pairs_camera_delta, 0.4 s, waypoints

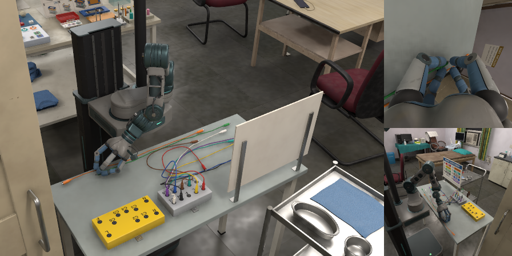R -370 168 1863, -66 76 1, -75 -65 -10, 18, tips 0 -18 157, 19 0 158, 0 18 157, -19 0 157. Base. Camera 1289, 5 -80 -60

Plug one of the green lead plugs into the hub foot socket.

position x=-1 y=+2 z=+2 rotation rx=+0.2 ry=+0.1 rz=+0.0 grip=-3 thumb thumb_x=+0 thumb_y=+1 thumb_z=-1 index index_x=-3 index_y=+0 index_z=-2 middle middle_x=+0 middle_y=-3 middle_z=-2 ring ring_x=+2 ring_y=+0 ring_z=-1 | base forward=+0 left=+0 turn_left=+0.0
